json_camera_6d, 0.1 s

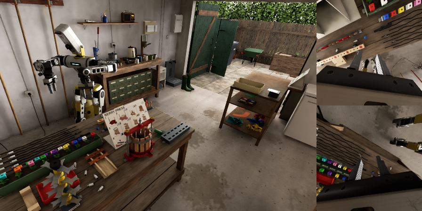R -878 -123 1391, -6 87 49, 1 -49 87, 40. L -567 -75 1345, -6 87 50, -98 5 -19, 40. Base. Camera 1743, 6 -87 -50
{"right": {"position": [-0.878, -0.123, 1.391], "rotation": [-0.998, -0.056, -0.019, 0.011, -0.493, 0.870], "gripper": 0.040}, "left": {"position": [-0.567, -0.075, 1.345], "rotation": [0.193, 0.497, -0.846, -0.980, 0.049, -0.195], "gripper": 0.040}, "base": [0.000, 0.000, 0.000]}

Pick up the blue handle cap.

{"right": {"position": [-0.878, -0.124, 1.391], "rotation": [-0.998, -0.055, -0.018, 0.011, -0.492, 0.871], "gripper": 0.040}, "left": {"position": [-0.568, -0.075, 1.345], "rotation": [0.192, 0.497, -0.846, -0.980, 0.049, -0.194], "gripper": 0.040}, "base": [0.012, 0.000, 0.021]}
